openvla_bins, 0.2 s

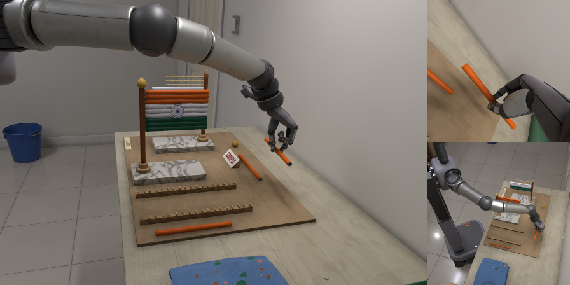R 165 15 863, -20 96 20, 96 15 24, 1, tips 12 31 104, 13 53 105, 5 37 61, -9 34 55. Base. Camera 1257, 6 -92 -37

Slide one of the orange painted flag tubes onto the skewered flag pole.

109 95 131 124 150 140 1 128 128 128 128 128 128 128 128 128 128 128 128 128 128 128
